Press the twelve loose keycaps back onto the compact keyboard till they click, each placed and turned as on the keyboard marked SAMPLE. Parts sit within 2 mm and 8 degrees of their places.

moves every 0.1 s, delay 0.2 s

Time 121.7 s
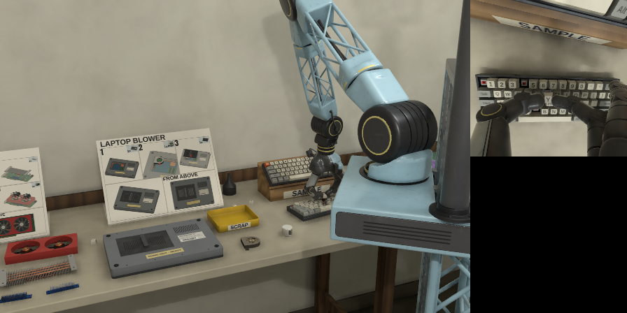C518 R579679668501599510589495545010t500481657i530614666m500515660r470618663e551504622

Rt500501500
R500501500t500499500m500500499
Rm500501499
Rt500498501m500501500
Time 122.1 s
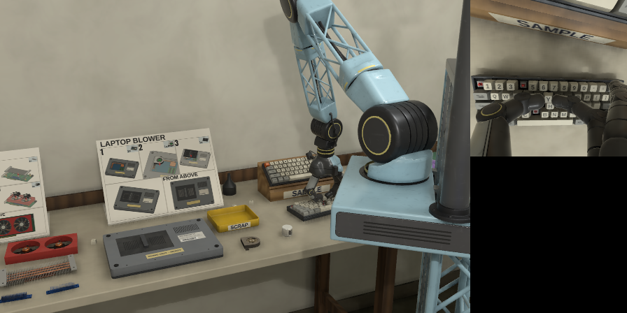C518 R579681668501599510589495545011t500481657i530614666m500515661r470618663e552505623

Rt500498501m500502500
Rt500496501m500502500
hold
Rt500495501
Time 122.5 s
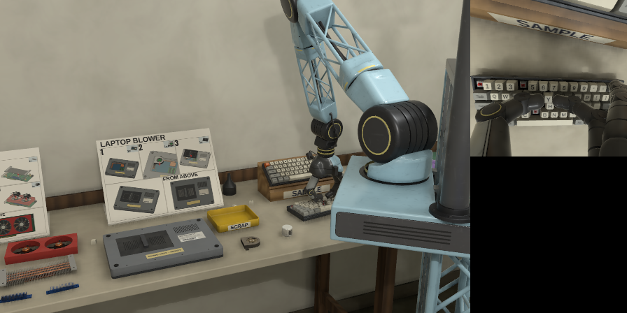C518 R579681668501599510589495545013t500481657i530614666m500517660r470618663e552505623

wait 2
Rt500497502
Rt500497502
R499500500501500499500
R500497501501500498500
R501493503502500497500
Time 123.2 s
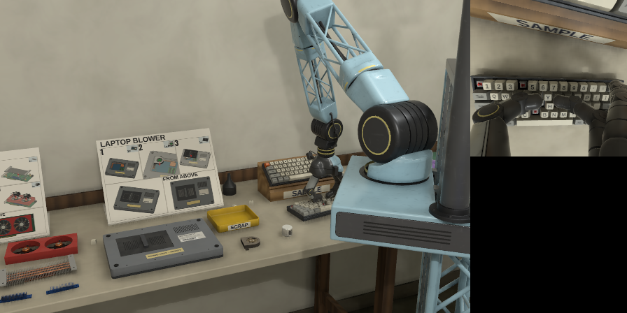C518 R579681668501599510589495545017t500477657i530614666m500518660r470618663e552505623

R506493505502500496500t500500501i500502499m500501500r500501499
R512494506502500496500t500503500i500506495r500504497
R511498505501500497500i500508494r500505495
R507500504501500497500
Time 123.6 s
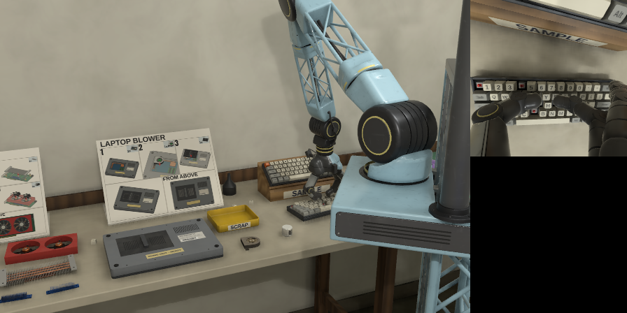C518 R580679669505599513589490545019t500475658i530614665m500518660r470618663e550504621

R503503501i500507494r500504496
R500506500r500503497
R500509500i500504496r500502498
R499510500
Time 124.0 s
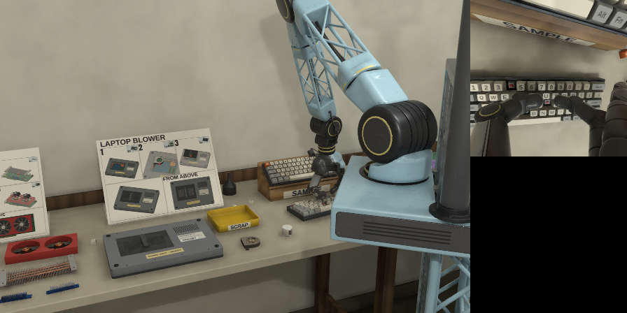C518 R583679671508599514588486545017t500478658i530621661m500519660r470622659e549505622

R499508499i500503497
Ri500503497
Rt500497503
R501505500t500497504
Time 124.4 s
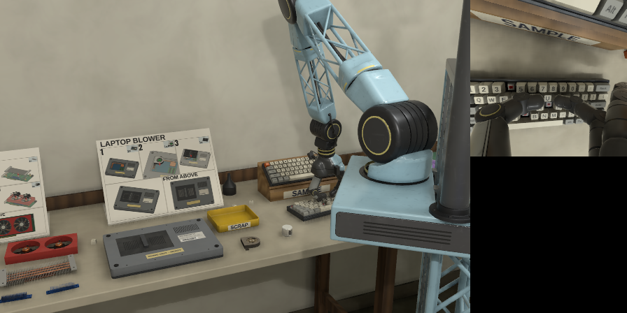C518 R583681671508599514588487545015t500481656i530621660m500519660r470624657e551506624

Rt500496504i500503497
R501501500t500496505
R502497502500499499500t500495505
R505490507500495499500t500495505i500503497
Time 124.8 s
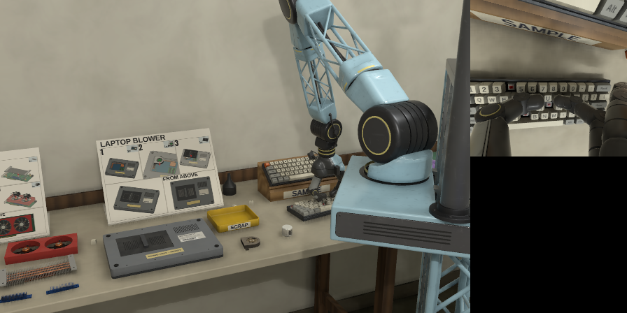C518 R583681671507599514589487545015t500480656i530620661m500519660r470624657e551506624

R510482513500491500500t500495503m500502500
R516477519499487500500t500497500i500503497m500503500
R520475523498484500500t500499498i500506494
R521475526497482500500
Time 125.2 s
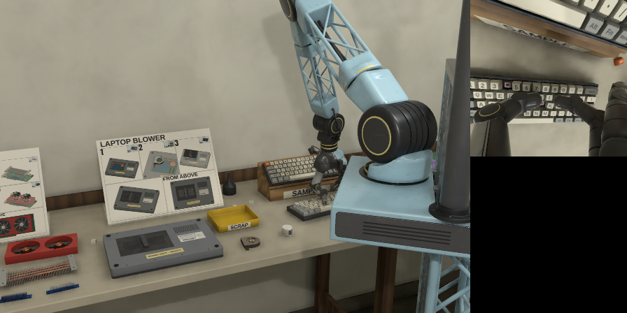C518 R586676675506599514584487553021t500476661i530618663m500520660r470624657e551504622

R522475527497481500500t500501498i500507494e509497502
R522477527497481500500
R521481527497482500500i500503497
R522490527497483500500i500503497
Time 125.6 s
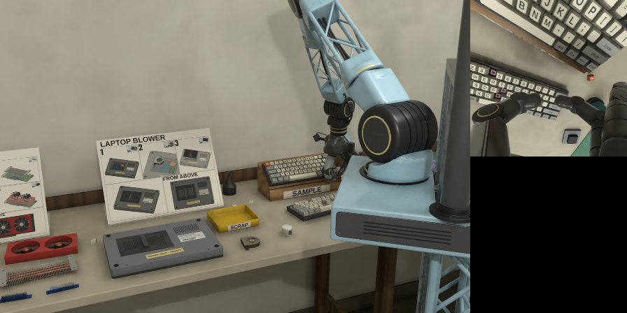C518 R595665686503599511566490574023t500475658i530621661m500522660r470624657e555502622

R522499526497482500500
R521509526497482499500i500505496
R521515527498482499500
R520523526498482499500i500503497
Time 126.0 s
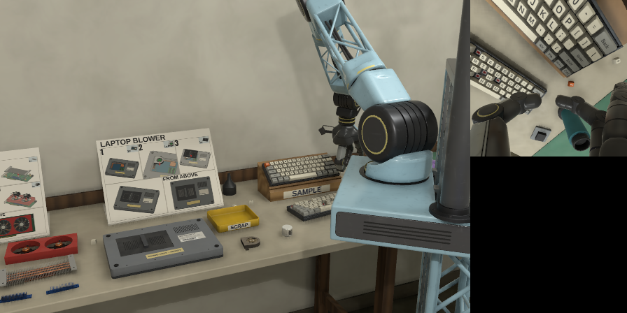C518 R603662698500600507544494590023t500476658i530621660m500522660r470624657e562504627

R520527525498483499500
R516529521499486499500
R513527517499489500500e513527518
R508519511500493500500
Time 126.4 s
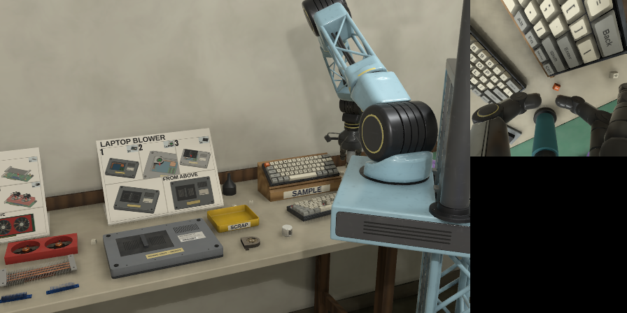C518 R612672709500600503519497598023t500476658i530625657m500522660r470624657e570516637

R505511506500496500500
R502504502501498500500
hold
hold
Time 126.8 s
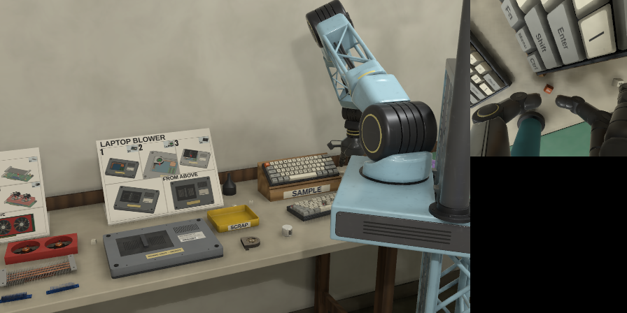C518 R615680713500600502510498600023t500476658i530625657m500522660r470624657e575525644

hold
hold
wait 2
R499502500
R499505501
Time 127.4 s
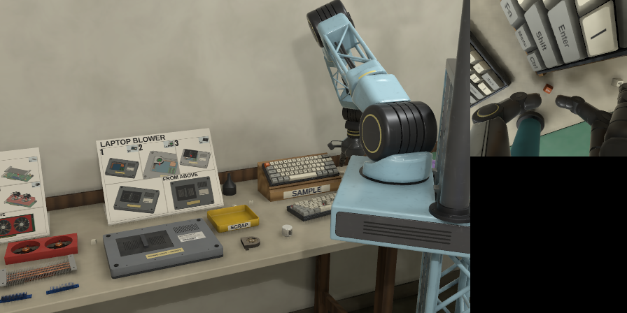C518 R615680713500600503510497599023t500476658i530625657m500522660r470624657e575525643

R500510501
R500514501
R499516500
R499515499
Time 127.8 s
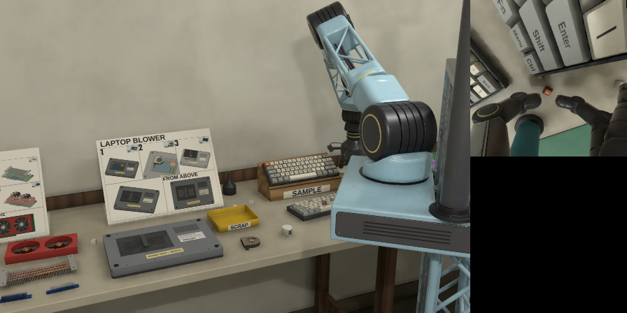C518 R615683713500600503510497599023t500476658i530625657m500522660r470624657e575526644

R499510500
R500506500
hold
hold
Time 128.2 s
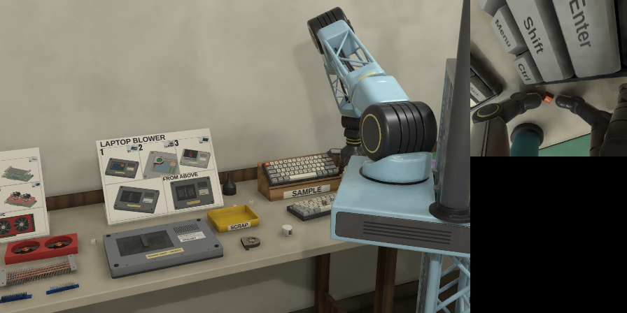C518 R614688713500600503510497599023t500476658i530625657m500522660r470624657e576530646

hold
Rt500504500m500496500
Rt500505500m500495500
Rm500495500
Rt500504500m500495500
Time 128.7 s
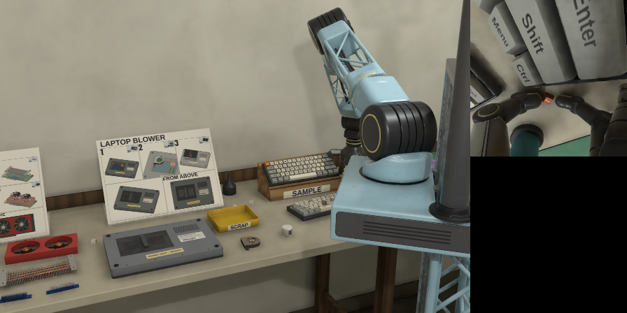C518 R614688713500600503510497599020t500477658i530625657m500520660r470624657e576531646

Rt500503500m500495500
Rt500503500m500495500
Rt500499499m500499499
Rt500500499i500496504m500498498r500498502
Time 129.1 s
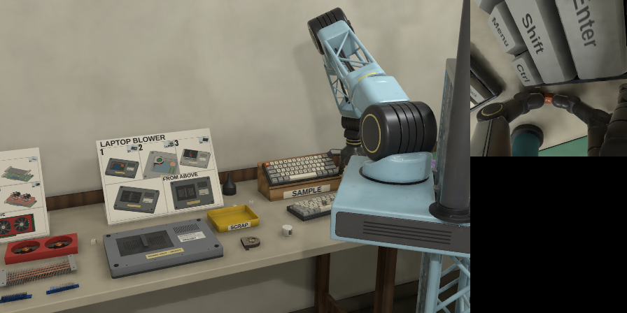C518 R614688713500600503510497599011t500481658i530625657m500515661r470624657e576531646

Rt500502499i500493506m500496498r500497503
Ri500493506m500497499r500496504
Ri500496503r500495505
Rt500502499i500496503r500493505
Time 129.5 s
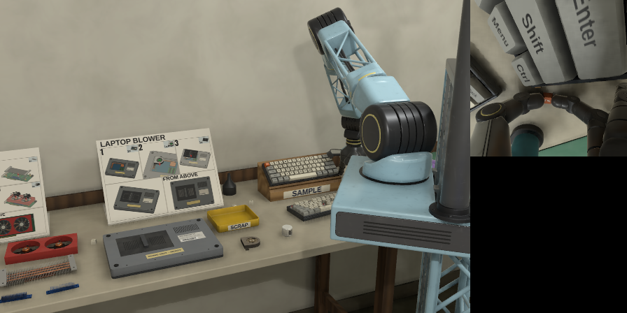C518 R614688713500600503510497599011t500480658i530621661m500514660r470622659e576531646

Ri500496503r500494505
R500498500i500496503r500497502
R500495500i500497502r500497502
R499487499
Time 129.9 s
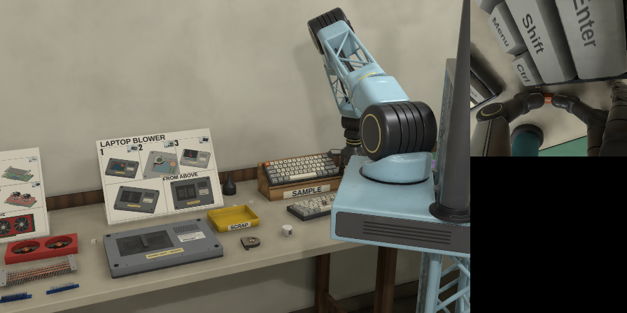C518 R614688713500600503510497599010t500481658i530616664m500514660r470616664e576531646

R497475497501501499500
R494463495502503499500
R491455492503504500500
R487456488505505500500
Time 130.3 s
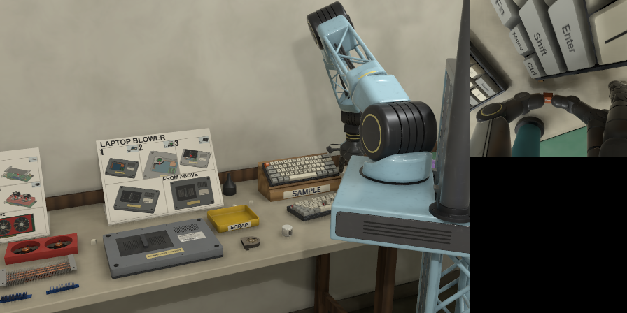C518 R614681713501600504511496599010t500481658i530613666m500514660r470613666e575526644

R483462484506507500500
R477468480507510501500e484463470
R473472477508512502500
R470479475508513502500
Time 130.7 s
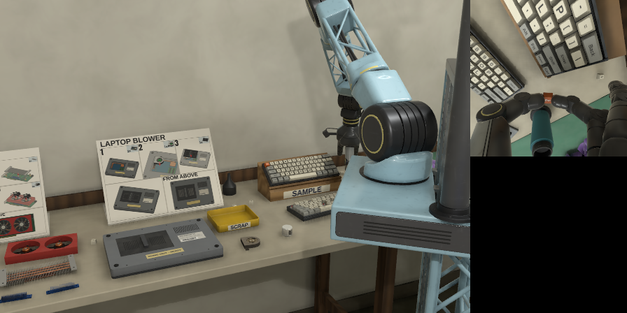C518 R607663707501599512520488597010t500481658i530613666m500514660r470613666e571509633

R471488475507512502500
R469500475505513503500
R465510473504514505500
R462516469502515506500
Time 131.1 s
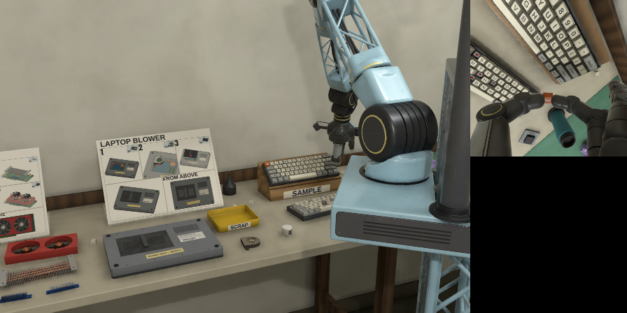C518 R596656697501597524538478590010t500481658i530613666m500514660r470613666e567495620

R461518467500516506500
R459519467499517506500
R458519467497517506500e486503498
R462517470496515505500
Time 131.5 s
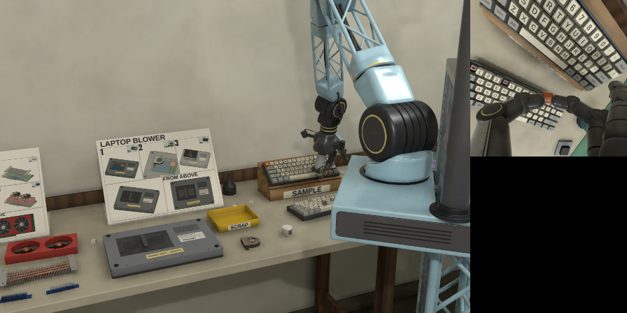C518 R579662684499597526560480578010t500481658i530613666m500514660r470613666e567491616

R467515476494513504500e461510494
R472513480494511503500e458512493
R474512481493510501500e457513492
R473512480492511500500e456515490
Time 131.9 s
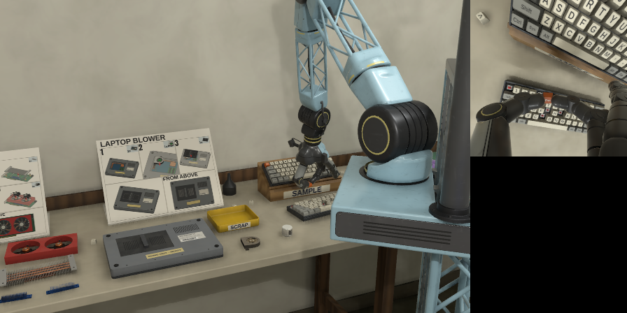C518 R565669671498598519577489563010t500481658i530613666m500514660r470613666e558493615

R474513481491511500500e457517490
R477511483492510499500e458518489
R481508486493508498500e462516488
R487506490495505499500e473512491
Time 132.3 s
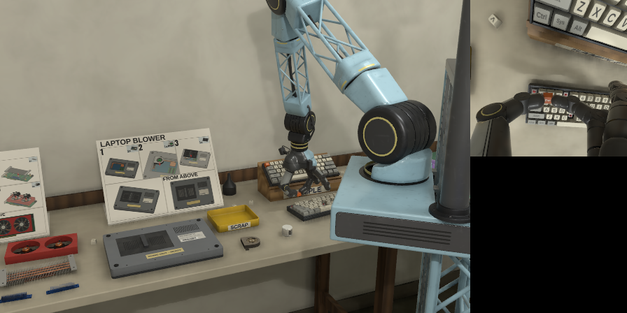C518 R554675662501600508586496551010t500481658i530613666m500514660r470613666e540499611

R493504495497502499500e485508495
R498502498
R499500500500500500500
hold
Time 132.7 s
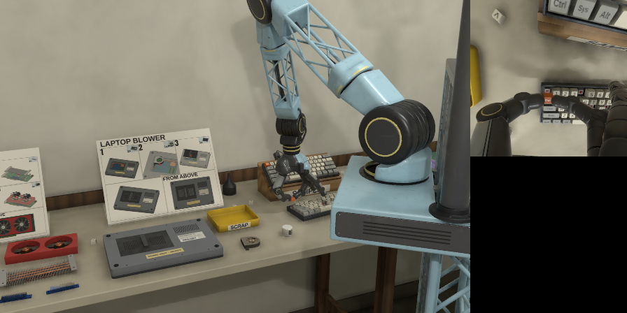C518 R549677659503600501589497546010t500481658i530613666m500514660r470613666e529505607

hold
hold
hold
hold
R500503499
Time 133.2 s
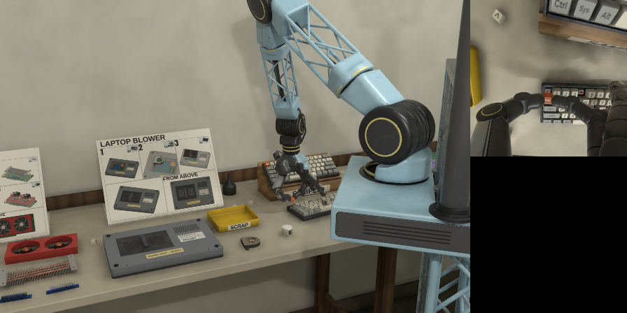C518 R549677659503600502589497546010t500481658i530613666m500514660r470613666e529505607

R500506499
R500509499
R500509500
R501507500
R501505500m500498499
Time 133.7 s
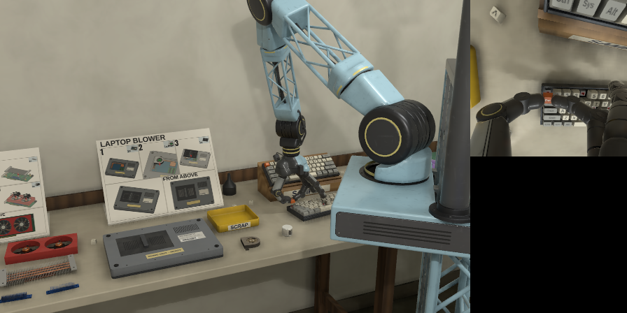C518 R549679658503600502589497546010t500481658i530613666m500514660r470613666e529506608

Rt500501500m500499500
Rt500499500m500501500
hold
Rt500498500m500501500
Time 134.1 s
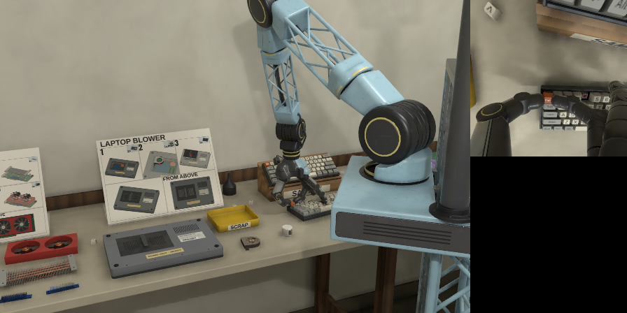C518 R549681658503600502589497546010t500481658i530613666m500514660r470613666e529507610

Rm500502500
Rt500497500m500504500
hold
Rt500499500
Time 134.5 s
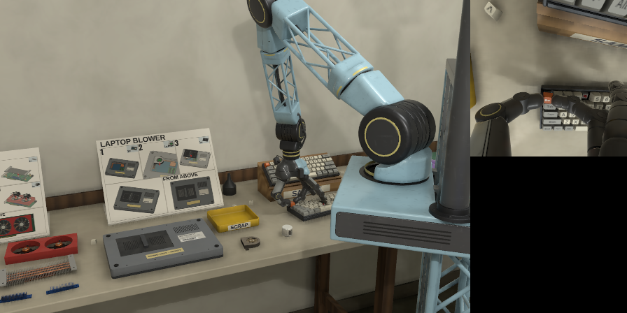C518 R549681658503600502589496546013t500479658i530613666m500515660r470613666e529507610

hold
hold
Rr500499501
Rm500500501
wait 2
R501497500501500498500
R503494500502500496500
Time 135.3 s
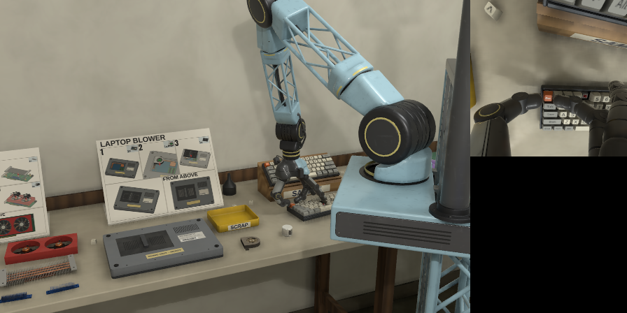C518 R549681658503600502589496546017t500478658i530613666m500518660r470613666e529507610

R507493502503500495500i500504497m500501500r500503497
R511495505503500495500i500507495r500508494
R511498506502500496500t500501500i500509493r500510492
R507500504501500497500i500507494r500508493
